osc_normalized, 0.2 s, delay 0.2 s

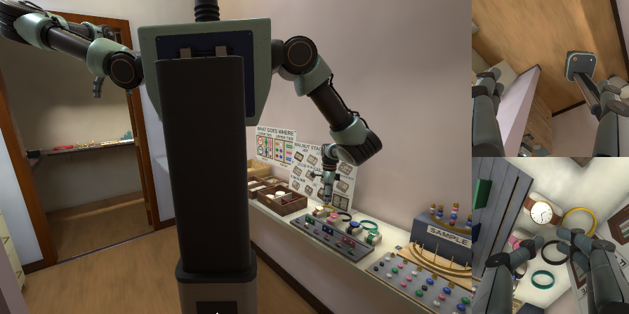R 355 -462 83, -6 3 -100, 92 -38 -6, 16, tips 0 -17 145, 12 16 146, -12 16 146. L 385 488 613, 0 0 -100, 0 -100 0, 126, tips 0 75 145, 12 -74 147, -12 -74 147. Base. Camera -601 -89 569, 96 5 -26, 4 -100 -5

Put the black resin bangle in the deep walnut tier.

[-0.101, -0.122, -0.028, -0.010, -0.036, 0.094, 0.75, 0.000, 0.000, 0.000, 0.000, 0.000, 0.000, 0.000, 0.000, 0.000, 0.000, -0.002, 0.000, 0.000, 0.000, 0.000, -1.00, 0.000, 0.000, 0.000, 0.000, 0.000, 0.000, 0.000, 0.000, 0.000, 0.000, 0.000, 0.000]
